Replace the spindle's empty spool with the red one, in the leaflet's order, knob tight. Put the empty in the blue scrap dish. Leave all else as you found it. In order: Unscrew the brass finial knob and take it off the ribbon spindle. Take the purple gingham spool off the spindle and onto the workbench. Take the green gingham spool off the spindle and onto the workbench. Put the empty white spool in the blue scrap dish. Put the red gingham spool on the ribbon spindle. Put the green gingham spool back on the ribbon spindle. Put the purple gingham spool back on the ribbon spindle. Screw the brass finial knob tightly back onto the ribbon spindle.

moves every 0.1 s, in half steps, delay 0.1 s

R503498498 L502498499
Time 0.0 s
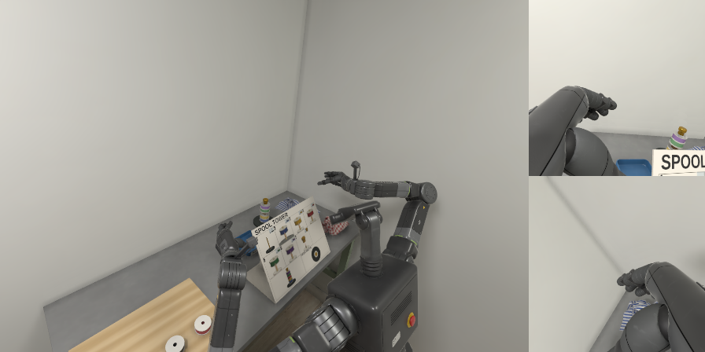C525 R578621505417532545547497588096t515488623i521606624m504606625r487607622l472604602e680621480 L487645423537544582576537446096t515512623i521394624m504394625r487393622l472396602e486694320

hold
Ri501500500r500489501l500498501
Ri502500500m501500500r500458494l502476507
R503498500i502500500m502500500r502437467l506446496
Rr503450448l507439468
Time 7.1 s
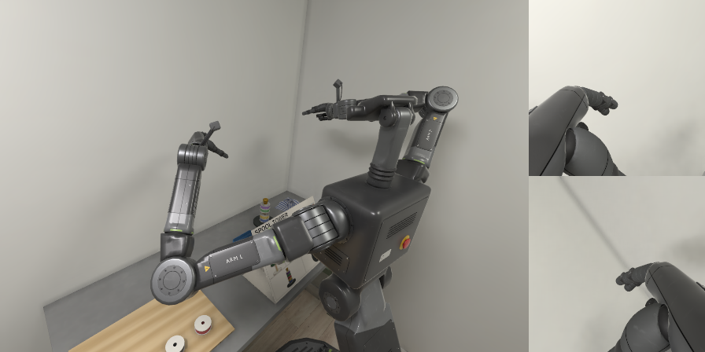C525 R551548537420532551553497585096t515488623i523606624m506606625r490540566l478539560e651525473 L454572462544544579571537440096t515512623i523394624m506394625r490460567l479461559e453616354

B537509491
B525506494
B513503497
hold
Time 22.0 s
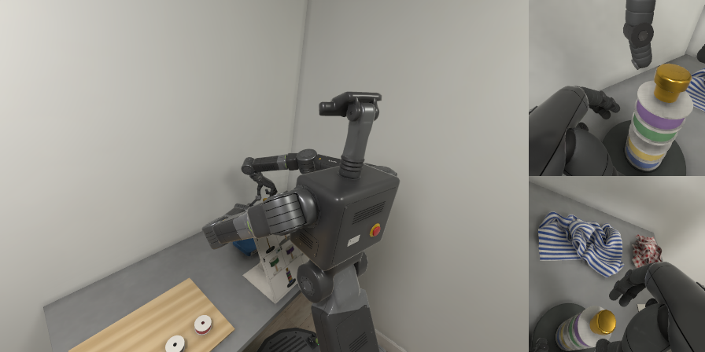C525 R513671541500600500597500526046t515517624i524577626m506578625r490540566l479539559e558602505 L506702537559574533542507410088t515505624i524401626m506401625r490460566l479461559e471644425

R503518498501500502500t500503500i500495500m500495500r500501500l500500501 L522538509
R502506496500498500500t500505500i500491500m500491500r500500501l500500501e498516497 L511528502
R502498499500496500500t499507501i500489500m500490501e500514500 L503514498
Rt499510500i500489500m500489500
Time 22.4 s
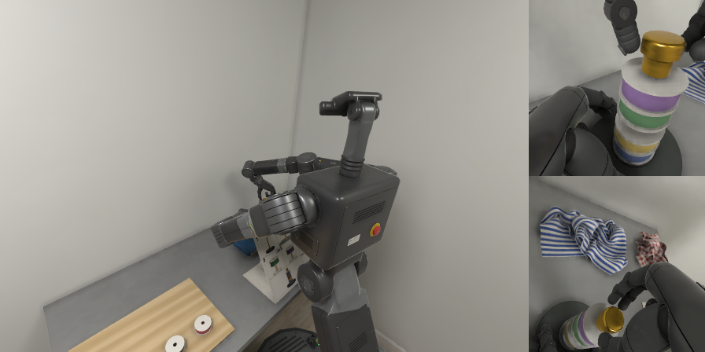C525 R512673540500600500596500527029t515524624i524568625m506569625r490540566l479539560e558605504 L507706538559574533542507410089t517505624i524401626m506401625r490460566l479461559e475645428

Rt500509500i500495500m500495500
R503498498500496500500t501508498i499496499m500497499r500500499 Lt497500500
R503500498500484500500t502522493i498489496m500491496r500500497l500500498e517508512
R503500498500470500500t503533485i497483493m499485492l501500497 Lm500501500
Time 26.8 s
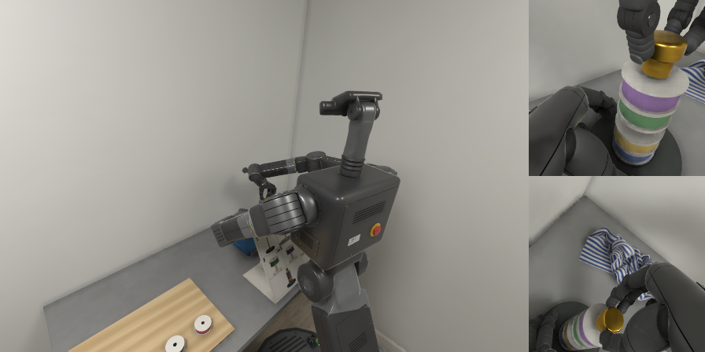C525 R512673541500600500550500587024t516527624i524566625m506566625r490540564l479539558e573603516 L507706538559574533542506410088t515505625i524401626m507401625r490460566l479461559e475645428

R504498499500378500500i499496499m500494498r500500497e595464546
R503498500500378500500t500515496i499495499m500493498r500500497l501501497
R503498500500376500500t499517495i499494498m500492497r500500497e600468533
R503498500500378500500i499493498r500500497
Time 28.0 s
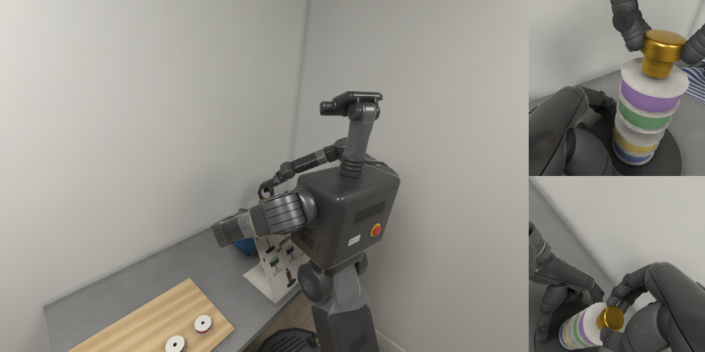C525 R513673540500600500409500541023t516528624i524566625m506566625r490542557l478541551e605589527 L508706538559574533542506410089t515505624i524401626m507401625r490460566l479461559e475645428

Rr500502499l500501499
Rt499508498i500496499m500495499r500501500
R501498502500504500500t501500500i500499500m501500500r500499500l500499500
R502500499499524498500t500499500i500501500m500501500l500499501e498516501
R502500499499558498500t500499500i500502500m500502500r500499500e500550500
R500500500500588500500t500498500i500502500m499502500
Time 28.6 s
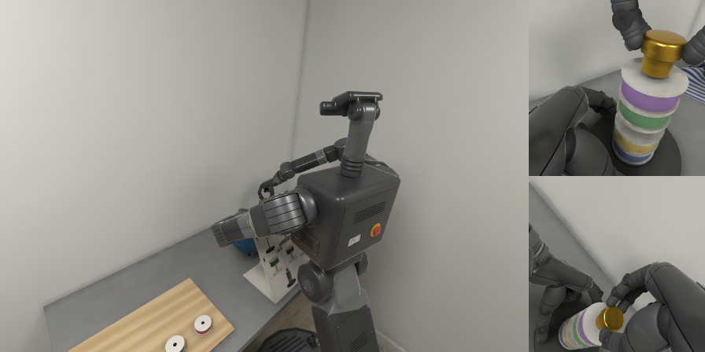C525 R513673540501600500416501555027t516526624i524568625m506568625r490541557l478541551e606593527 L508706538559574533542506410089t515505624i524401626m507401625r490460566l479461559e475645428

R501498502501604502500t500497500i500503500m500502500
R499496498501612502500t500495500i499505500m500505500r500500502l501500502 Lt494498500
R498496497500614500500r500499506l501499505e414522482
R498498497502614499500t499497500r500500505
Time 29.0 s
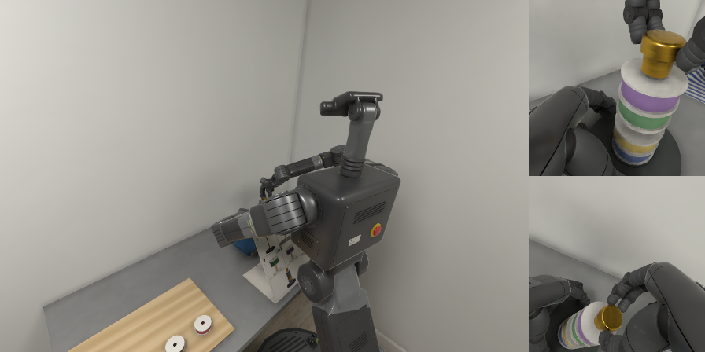C525 R513673541500600499464501593035t516522624i524572625m506572625r490541558l478541553e596600525 L508706538559574532542506410089t515505624i524401626m507401625r490460566l479461559e474645428

R498498497502614499500r500500503l500499502e400522467
R499498496502614499500r500500502l500500502e401516462
R499498496499614498500r500500502
R500498497499614498500r500500502
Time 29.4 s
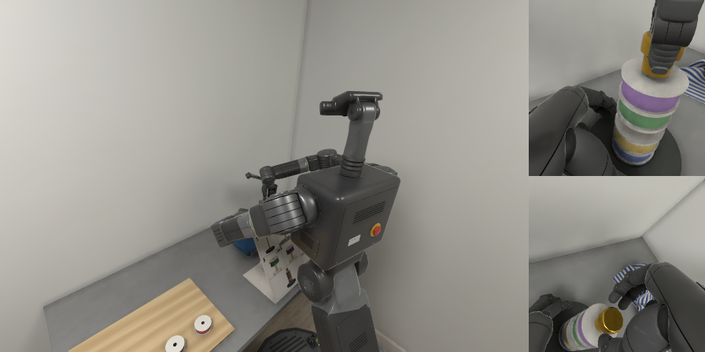C525 R513673541499600500547500588038t515520624i523574625m506574625r490540563l478540557e577604518 L508706538559574533542506410089t515505624i524401626m507401625r490460566l479461559e474645428

R500496497499614498500r500500502l500500502e410526440
R502498496499600498500t500504500i500497500m500496500r500500502l501499502
R501498494502564499500t500509500i500491500m500490500r500500502
R502500496502528499500t500511500i500489500m500488500
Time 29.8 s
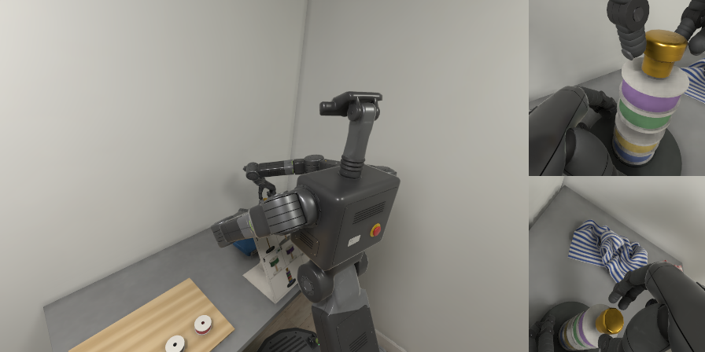C525 R513673540500600500591500542031t515524624i523570625m506570625r490540566l479539559e563608508 L508706538559574533542506410089t515505624i524401626m507401625r490460566l479461559e475645428

Rt500502500i500497500m500499500
R503498500500486500500t501505498m500500498r500500499l500501499
R501500502500452500500t501512496i499498498m500497497r500500497l500500498
R501498502500418500500t501516495i499494498m500493497l501500497
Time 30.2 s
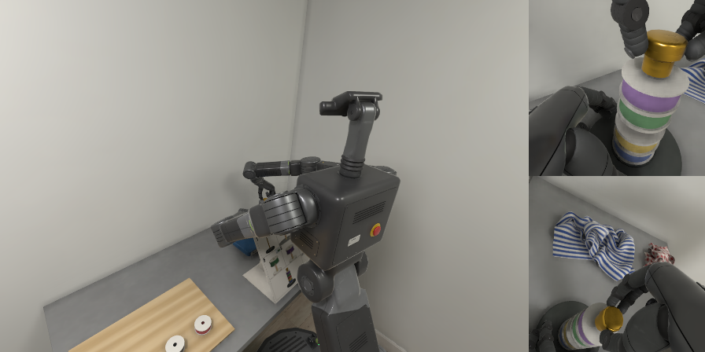C525 R512673540500600500589500545026t515526624i523568625m506567625r490540565l479539559e565608509 L508706538559574533542506410089t515505625i524401626m507401625r490460566l479461559e475645428

R503498500500396500500t501514496m500494498r500500497l501500497 Lt493498499
R504496502500388500500t501515496i500493498m500493498r500500497
R504496502498384501500r500500497l500500498e593466550
R504496502498384501500t500515496r500500497l500500498
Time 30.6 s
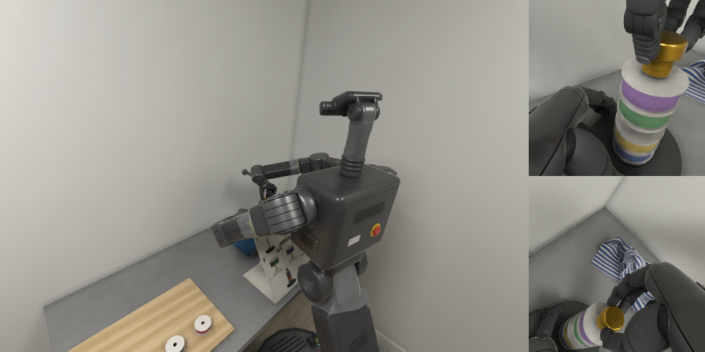C525 R512673540500600500532500595023t516527624i524566624m506566624r490540561l479539555e581604519 L508706538559574533542506410089t515505624i524401626m507401625r490460566l479461559e475645428

R503498500500384500500i499494499l500500498
R501498502500384500500r500501497l500501498e593476528
R503498500500384500500
R503498500500386503500e579476516
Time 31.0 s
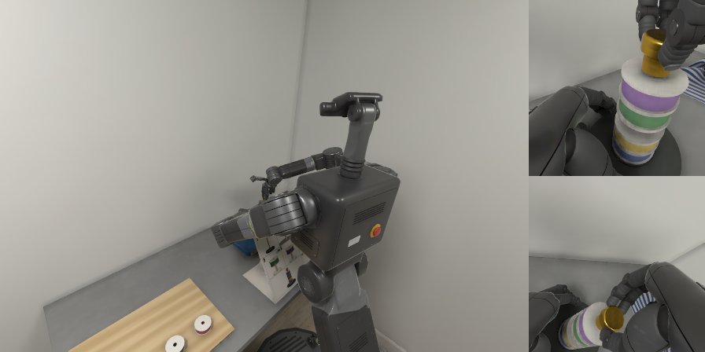C525 R513673540501600500467501594023t516527624i524566625m506566624r490541558l479540553e598599525 L508706538559574533542506410089t515505624i524401626m507401625r490460566l479461559e475645428

R503498500500394503500r500501498l500501499 Lt494498500
R502498499498404501500e542468506
R500498500501424502500t499509498i499496499m500496499r500500499
Rt500501500i500499500m500499500r500499501l500499501 Lt494497501
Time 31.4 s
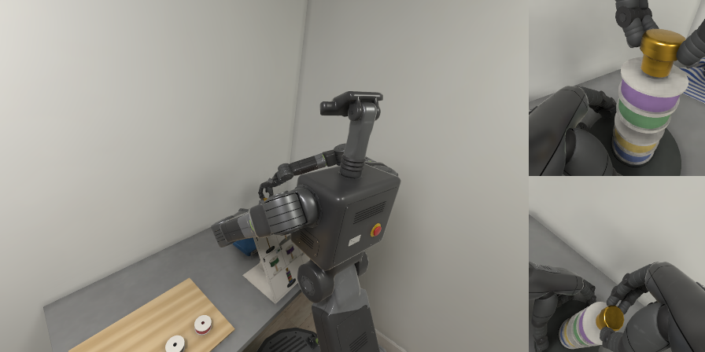C525 R513673540501600500412501548024t516528624i524567625m506566624r490542556l478541552e607594527 L508706538559574533542506410089t515505624i524401626m507401625r490460566l479461559e474645428

R500498500501498502500t500499500i500501500m500501500
R502500499500544500500t500498500i500501500m500501500r500500501
R500500500500578500500t500498500i500502500m500502500
R499498498500598500500t500497500i500502500m500502500
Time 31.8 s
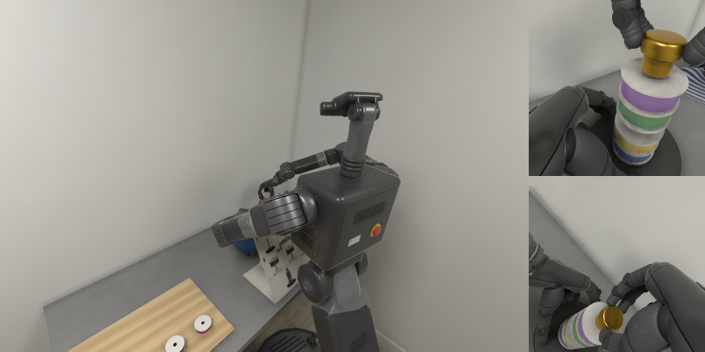C525 R513673540500600500423500564028t516525624i524569625m506568625r491541558l478540553e606596527 L508706538559574533542506410088t515505625i524401626m507401625r490460566l479461559e474645428

R499496498500608500500t500497500i500504500m500504500e434520489
R499496498500612500500t500497500i500503500 Lt494498499
R499496498503614500500m500503500r500499503l501500503e408520477
R500500497502614499500t499498500i500501500r500498503l501499504
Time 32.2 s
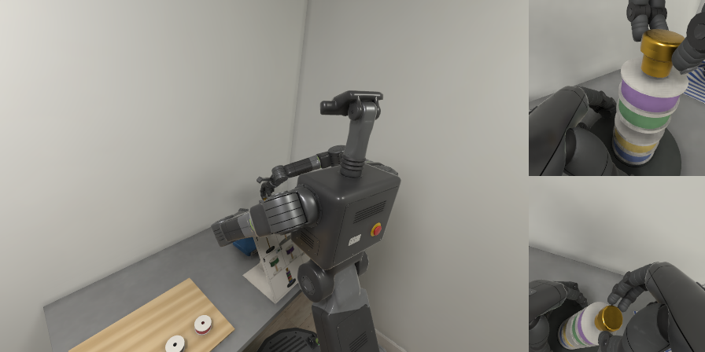C525 R513673541500600499486500599035t516522624i524572625m506572625r491541558l478540553e592600524 L508706538559574533542506410089t515505624i524401626m507401625r490460566l479461559e475644429

R499498496502616499500t499498500m501501500r500499505l500500502e402526463
R500498497499614498500m501501500r500500504l500500502
R499496498499614498500l500500502
R500498497499614498500r499501503e410526443
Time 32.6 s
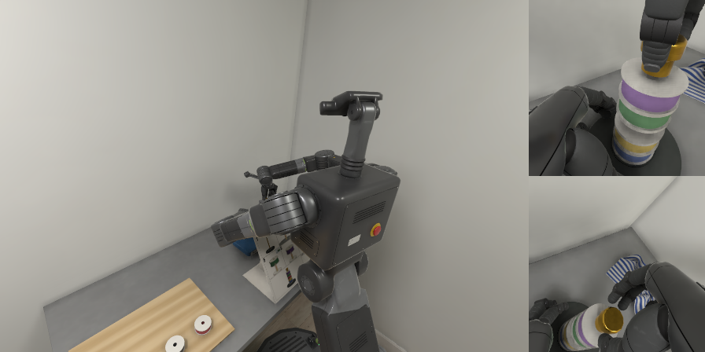C525 R513673541499600500550500587037t515520624i524573625m507573625r491540563l478539557e575606516 L508706538559574533542506410089t515505624i524401626m507401625r490460566l479461559e475645428

R499498496500610500500t500502500i500498500m500498500l500500503
R502498496500576500500t500508500i500492500m500493500
R502498496500538500500t500511500i500488500m500489500r500500501
Rt500508500i500493500m500493500
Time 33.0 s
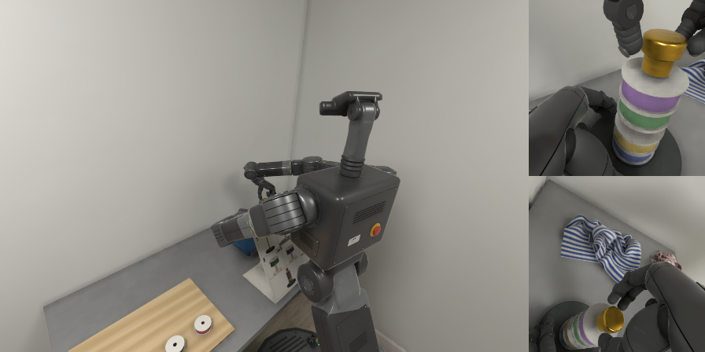C525 R513673540500600500592500540026t515526624i524567626m507567625r490540566l478539560e563609508 L508706538559574533542506410089t515505624i524401626m507401625r490460566l479461559e475645428

R503498500500496500500t500503499i499500499m500500499r500500499l501500499
R502500499500462500500t501510497i498497498m499498498r500500497l501500497
R501500502500422500500t501516495i498494497m499495497e556482545 Lt494497500
R503498500500396500500i499493498r500500497l501500497
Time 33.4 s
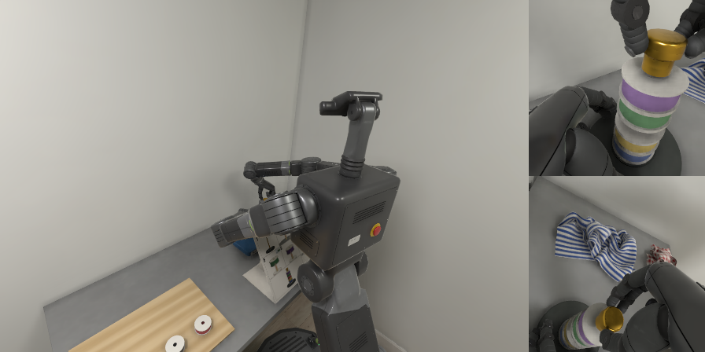C525 R512673540500600500580500560024t516528624i523567625m506567624r490540564l479539557e568608512 L508706538559574533542506410089t515505624i524401626m507401625r490460566l479461559e475645428

R506496501500388500500t501515496i499491498m500493498r500500497l501500498
R503498500500386500500l501500498e589468548 Lt493497500
R503498500500384500500t500515496r500500497l500500498
R503498500500382500500l500500498
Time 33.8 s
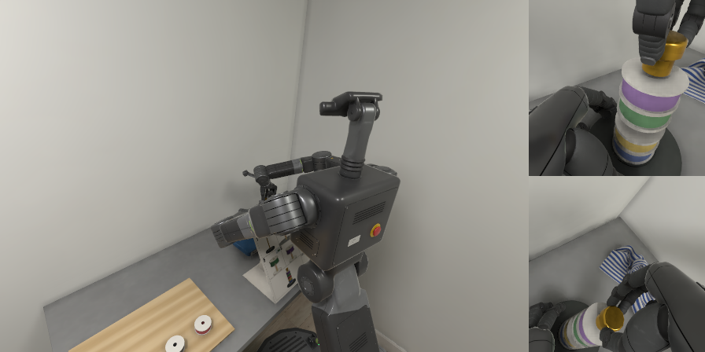C525 R512673540500600500527500596023t516527624i523566625m506566624r490540561l479539555e584602521 L508706538559574533542506410089t515505624i524401626m507401625r490460566l479461559e474646428

R503498500500384500500e597478530
R503498500500384500500t499515496r500501497l500501498
R503498500500384500500e588476517
R503498500500394503500 Lt494496500
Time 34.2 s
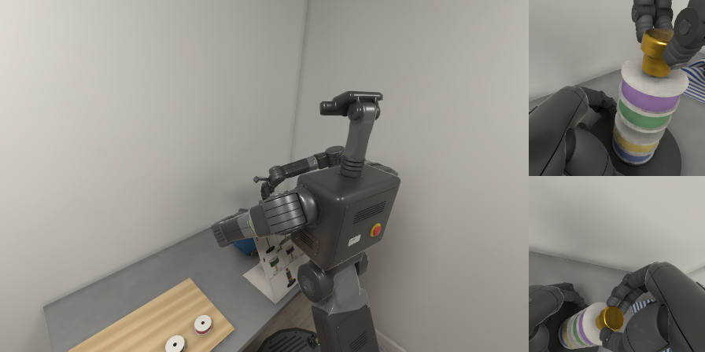C525 R513673540501600500444501583023t516528624i523566625m506566624r490541558l479540552e601598526 L508706538559574533542506410089t515505624i524401626m507401625r490460566l479461559e475645429

R503498500500406503500r500501499l500501499e540468507 Lt494496501
R501498502500418503500
R501498502501448502500 Lt494495501
Rr499501499l500501499
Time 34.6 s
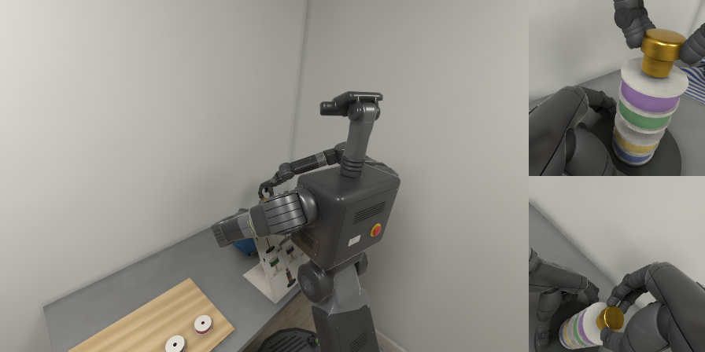C525 R513673540500600500411500545023t515528624i523566625m506566625r490541557l478541552e607593527 L508706538559574532542506410088t515505625i524401626m507401625r490460566l479461559e474645428

R501498502500496500500
Lt494496500
hold
hold
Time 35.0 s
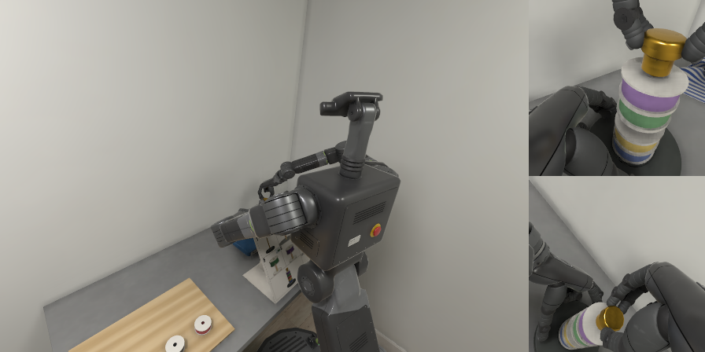C525 R513673540500600500409500541023t515528624i523566625m506566625r490542556l478542551e607593527 L508706538559574533542506410088t515504625i524401626m507401625r490460566l479461559e474645428

R500498500500502500500t499507498i500496499m500497499 Lt493497499
R500498500500510500500t499500500i500499500m500499500
R502500499500538500500t500499500i500501500m500501500
R502500499500570500500t500499500i499502500m500502500 Lt494497500
R502498499500594500500t500498500i499502500m500502500
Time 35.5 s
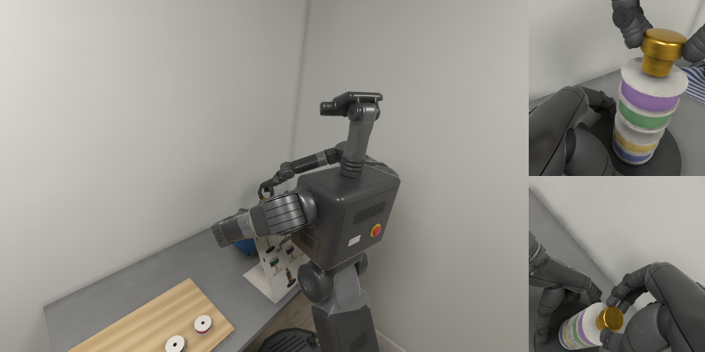C525 R513673540500600500416500555027t515526624i524568625m506568625r490542556l478542551e606595527 L508706538559574532542506410089t515505624i524401626m507401625r490460566l479461559e475645428

R499496498500608500500t500497500i500502500m500503500
R497496500500614500500t500495500i500505500m500504500r500500503l501498503e419520486
R499498498502616499500i500504500m500504500r500499504l500499503
R499498498502616499500r501497504l500499503
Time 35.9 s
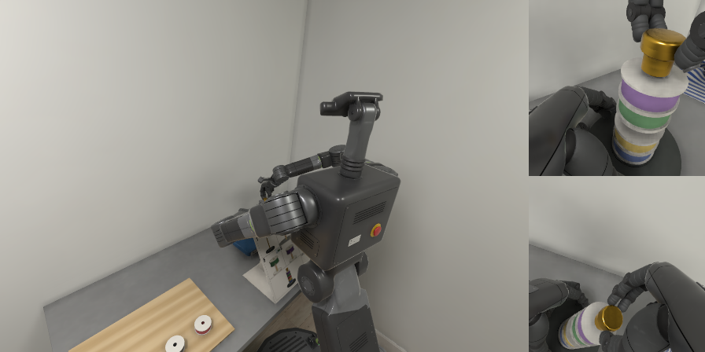C525 R513673541500600499472501596034t515522624i524572625m506571625r490542558l478541552e593599524 L508706538559574532542506410088t515505624i524401626m507401625r490460566l479461559e474645428

R499498496502616499500r500499505l501497504e401526464
R499498496500616500500r500500504l501498504
R499498496499616498500r500501503
R500498497499614498500r500500502l500500502
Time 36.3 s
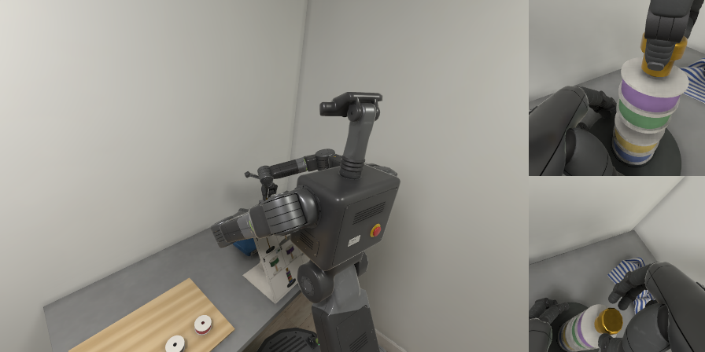C525 R513673541499600500547500588038t515521624i523574625m506573625r490540563l479539557e576605517 L508706538559574532542506410089t515505624i524401626m507401625r490460566l479461559e474645428

R500498497499612498500r500500502e408524437
R502500496500590500500t500505500i500494500m500495500r500500502l500500502
R502498496500552500500t500511500i500489500m500490500
Rt500511500i500488500m500489500
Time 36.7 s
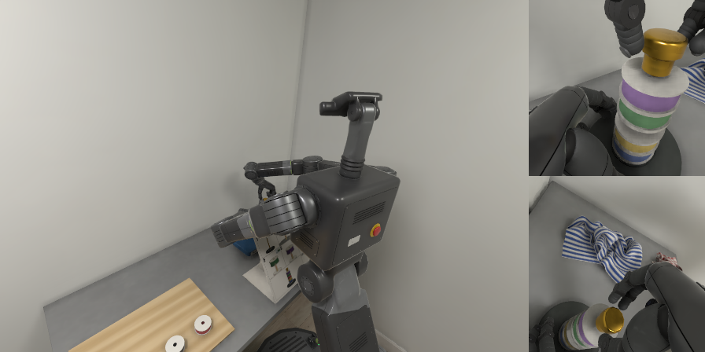C525 R512673540500600500592500540032t515523624i523570626m506571625r490540566l478539559e562609507 L508706538559574533542506410089t515505624i524401626m507401625r490460566l479461559e475645428

Rt500501500i500499500m501500500
R503498500500478500500t501507498i499498499m500500499r500500498l501501498 Lt493496500
R501500502500442500500t501514495i499495497m500497497r500500497
R501498502500410500500t501516495i499493497m500495497l501501497e566480551 Lt493495500
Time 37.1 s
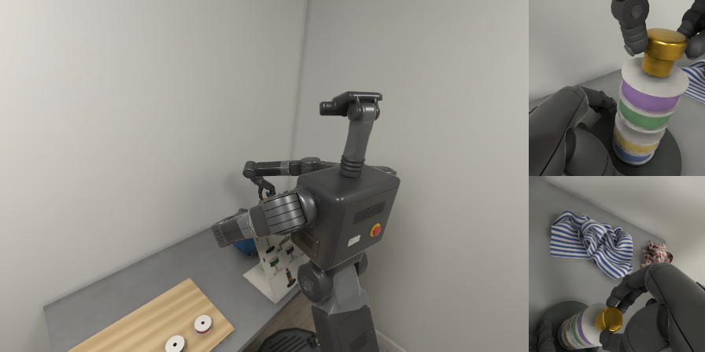C525 R512673540500600500586500550025t515527624i523567626m506567625r490541564l479539558e565608510 L508706538559574533542506410089t515505624i524401626m507401625r490460566l479461559e475645428

R503498500500392500500t501517496i499490498m500492498r500500497
R503496500500386500500t501516496i499491498r500500497l500500498
R503498500500384500500l500500498e590466547
R503498500500384500500r500500497l500500498 Lt494495501
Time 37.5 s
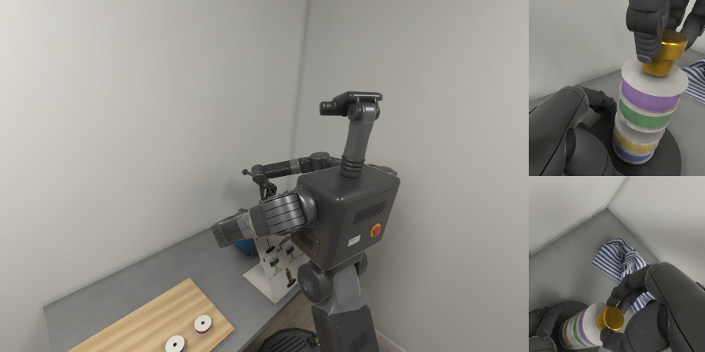C525 R513673540500600500539500592024t515527624i523566625m506566625r490541561l479540556e581603520 L508706538559574533542506410088t515504624i524401626m507401625r490460566l479461559e475645428

R503498500500382500500l500501498
R503498500498382501500e594476529 Lt494494501
R502498499498384501500m500494498r500501497l500501498
R502498499500388503500e581478514
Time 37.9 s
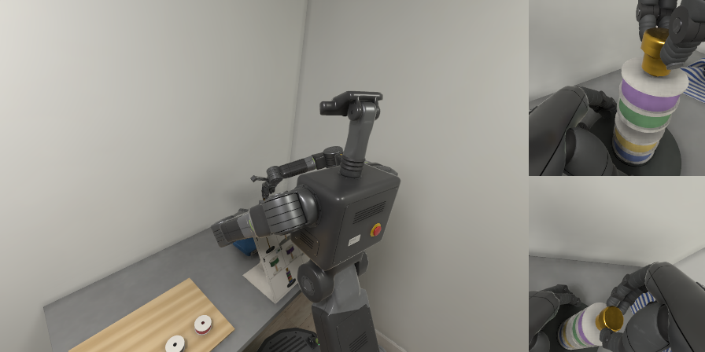C525 R513673540501600500463501593023t516527624i524566625m506565625r490541559l478541553e599598526 L508706538559574533542506410088t515504625i524401626m507401625r490460566l479461559e474646428

R502498499500398503500 Lt493495500
R502500499498408501500r500501499l500501498e536468505
R500498500500428500500t500509498i499495499m500496499l500500499
R500498500501462502500t500501500i500499500m500499500r500500501l500500501 Lt494495500
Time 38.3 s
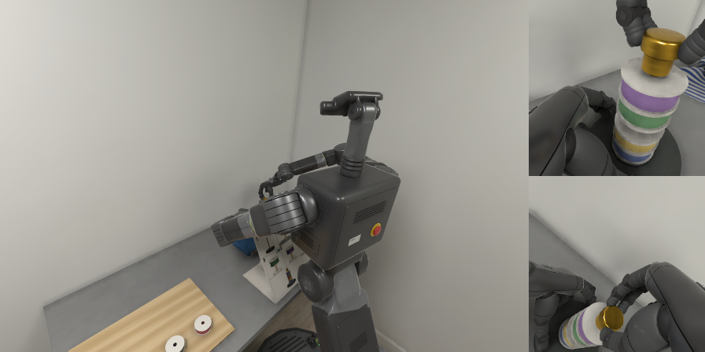C525 R513672540501600500412501547024t516528624i524567625m506566625r490542556l478542551e607593527 L508706538559574532542506410088t515504625i524401626m507401625r490460566l479461559e474645428

R502500499498506501500t500499500i500501500m500501500r500499501
R502500499498550501500t500498500i500501500m500502500
R500500500500582500500t500498500i500502500m500502500
R499498498502602499500t500497500i500502500m500502500 Lt494496500
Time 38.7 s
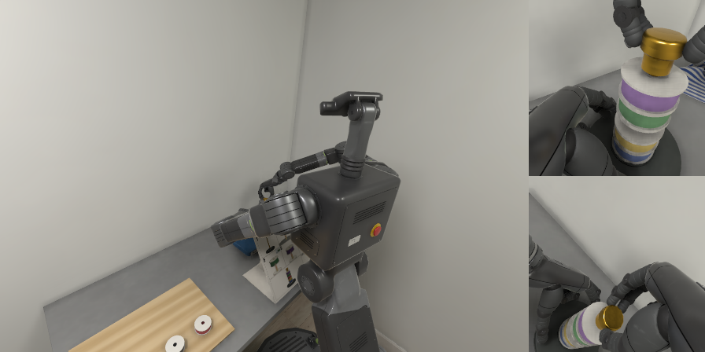C525 R513673540500600499424501565028t516525624i524569626m506569625r490541558l478541552e605595527 L508706538559574532542506410088t515504624i524401626m507401625r490460566l479461559e475645428

R497496500500612500500t500495500i500505500m500505500r500500502l501499502
R497496500501614502500l501498503e414520482
R499498498502616499500t499497500r500499505l500499502
R499496498502614499500r500499504l501498503
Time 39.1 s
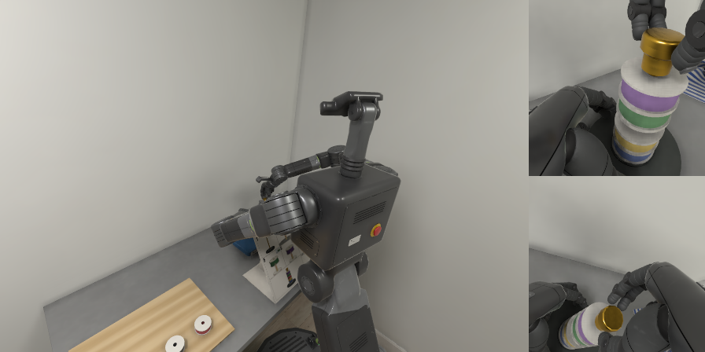C525 R513673541499600499480501598037t516521624i524574626m506573625r490541560l479540555e591600524 L508706538559574532542506410088t515504624i524401626m507401625r490460566l479461559e475644429

R500500497500616497500r500500504l501499503e401528462
R500498497500616497500r500501503
R500496497499616498500i500499500r500500502l500500502 Lt495496500
R500496497500614500500r500500502
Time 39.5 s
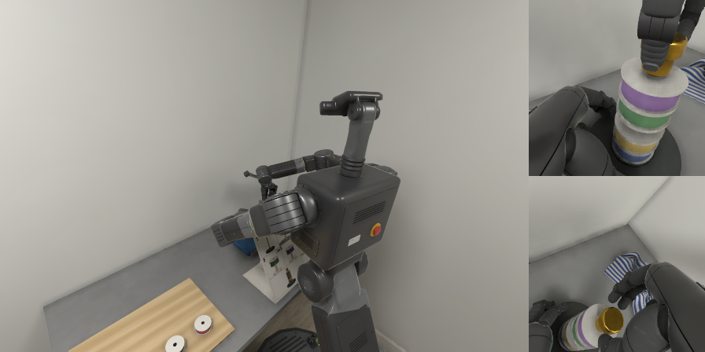C525 R513673541500600500554500584038t515520624i524574626m506574626r491541565l479539558e574606516 L508706538559574532542506410088t515505624i524401626m507401625r490460566l479461559e475645428

R500500497500606500500t500502500i500496500m500497500l500500502
R502500496499574498500t500508500i500491500m500492500
R503498498499536498500t500512500i500488500m500488500 Lt495495500
Rt500510500i500493500m500494500
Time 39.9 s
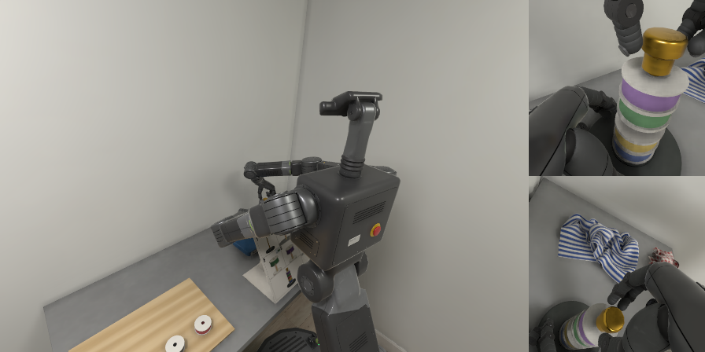C525 R513673540500600499592500538028t515525624i524568626m506569626r491540566l479539560e562609507 L508706538559574533542506410088t516505624i524401626m507401625r490460566l479461559e475645428

R503498500501496502500t500501499m500499499 Lt494494501
R502500499501464502500t501507498i499495498m500497498r500500499l500501499e526488525 Lm499501500
R501500502500428500500t501514496i498491497m499493497r500500497l500500497 Lt494493501
R502498499500402500500t502518495i498489497m499492497l501500497
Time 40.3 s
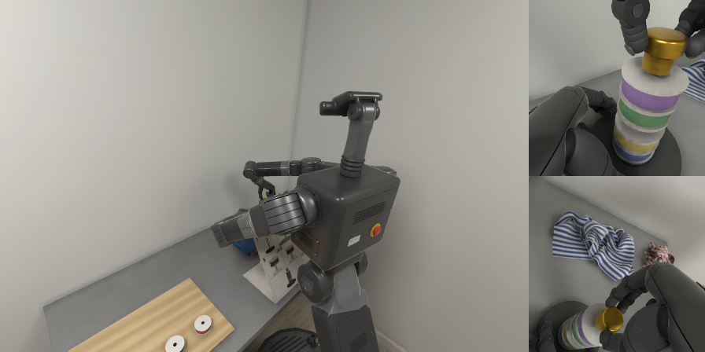C525 R513673540500600500587500549025t515526624i524566626m506566625r491541566l479539559e567607511 L508706538559574533542506410088t516504625i524401626m506401625r490460566l479461559e475645428

R502496499500390500500r499500497l501500497e582474553
R502498499500386500500t502518495i499489497m500492497r499500497l501501497
R502498499500384500500e588466544
R502498499500384500500r500500497l500500498
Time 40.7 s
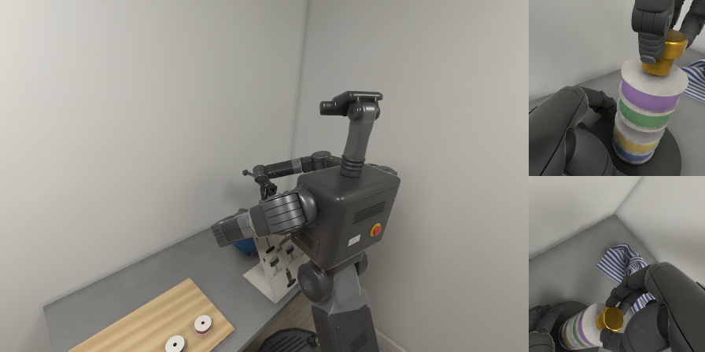C525 R513673540500600500532500595023t515527624i524565626m506565625r490540561l479540555e583602521 L508706538559574533542506410088t515504625i524401626m506401625r490460566l479461559e475645428

R502498499500384500500l500500498e594470532
R502498499498384501500r500501497l500500498 Lm500501501
R502498499498384501500e589478518
R502498499498392501500r500501498l500501498
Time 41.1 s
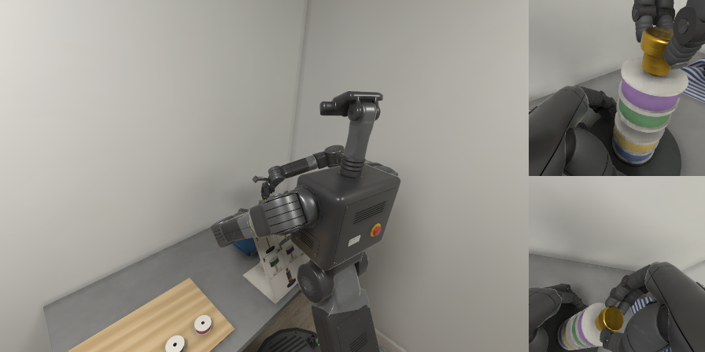C525 R513672540501600500456500590023t515527624i525565626m506565625r490541558l479540553e600597526 L508706538559574533542506410088t515504625i524401626m506401625r490460566l479461559e475645428

R500498497500404500500e545474506 Lt495493501
R502498499498416501500e526472505
R502498499498442501500t501517495i497488496r500501499l500501499
hold
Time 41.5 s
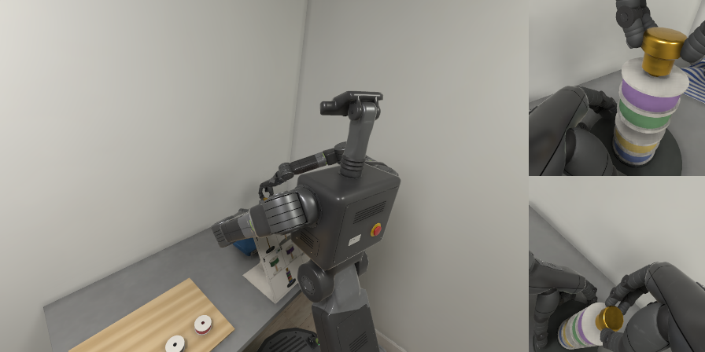C525 R513672540500600500411500546023t515527624i525565626m506565625r490541557l478541551e607593527 L508706538559574533543507410088t515505625i524401626m506402626r490460566l479461559e475645428

R502498499500494500500
hold
Lm500500499
Rt501510498i499492498m500495499 Lt495493500
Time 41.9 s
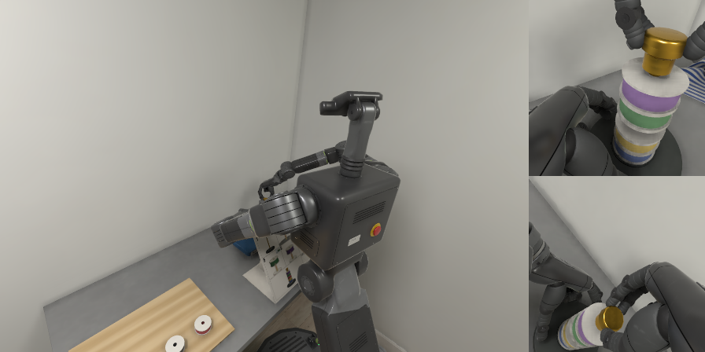C525 R513672540500600501408500540023t515527624i524566626m506565625r490542556l478542551e607593527 L508706538559574533542506410088t515505625i524401626m507402626r490460566l479461559e475645428

R500498500497506500500t500502500i500499500m500499500
R502498499499518498500t500499500i500501500m500501500 Lm500499500
R502500499499550498500t500499500i500501500m500501500
R500500497500578500500t500498500i499502500m500502500
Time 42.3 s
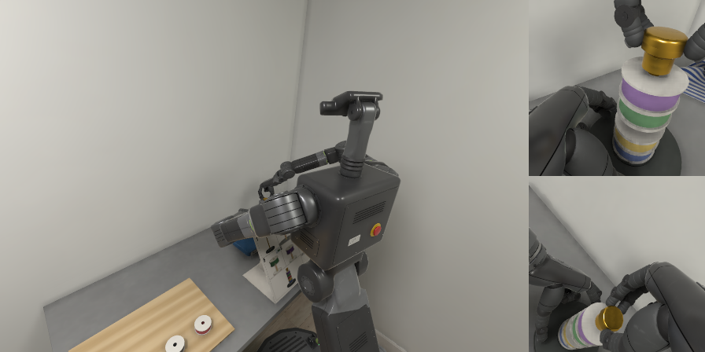C525 R513672540501600500414501552027t515526624i524568626m506567626r490542556l478542551e607593527 L508706538559574532542506410088t515504624i524401626m507401625r490460566l479461559e475645428

R499500498500598500500t500497500i499502500m500502500
R498498501500608500500t500494500i499507499m500506499r500499502l500499502 Lt495493501
R498498501500612500500i500507499r500499504l500499503e418522484
R500498500502614499500t500497500i500504499l501498506
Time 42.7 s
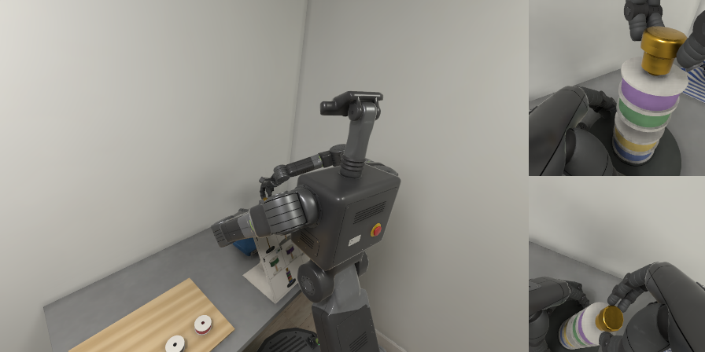C525 R513672541499600499475501597039t515520624i523575625m506573625r490541559l478540553e597599525 L508706538559574532542506410087t515504625i524401626m507401625r490460566l479461559e475645428

R499498498502614499500i501500500r500499506l500500504e403518470 Lt495493501
R500500497502612499500i500498500l500500502 Lt495493501
R500498497502612499500r500499505l500500502
R502498496499612498500r500500502
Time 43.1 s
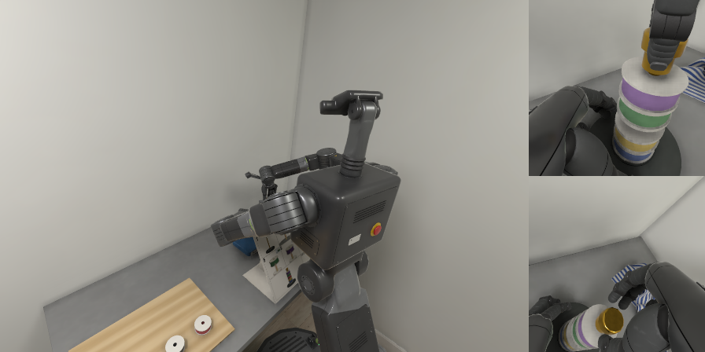C525 R513672541499600501539500592039t515520624i524574625m506574625r490540564l478540557e579603519 L508706538559574532542506410087t516503625i524401626m507401625r490460566l479461559e475644429

R500498497499612498500r500500502e409526446
R500498497499608498500t500503500i500498500m501499500l501499502
R500498497499576498500t500508500i500492500m501493500
R502498496500538500500t500512500i500488500m500489500 Lt495494500
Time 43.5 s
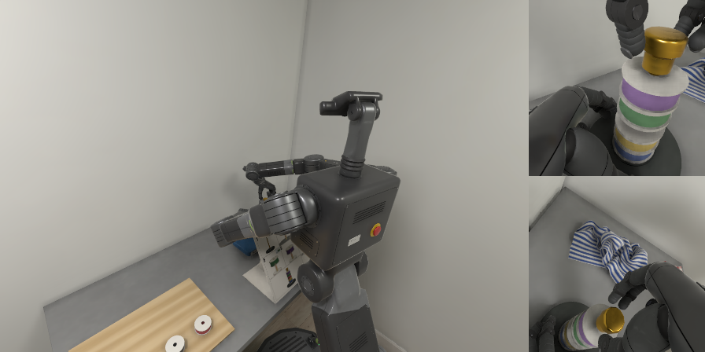C525 R512672540500600500588500547034t515523624i524571625m507572625r490540566l479539559e564608509 L508706538559574532542506409087t516503625i524401626m507401625r490460566l479461559e475645428

Rt500510500i500492500m500489500
R504500499500496500500t500499500i500499500m500499500 Lm499501500
R503500500500460500500t501507498i499496499m500499499r500500499
R501500502500420500500t502514496i499493498m500497498r500500497l500500498e559480546
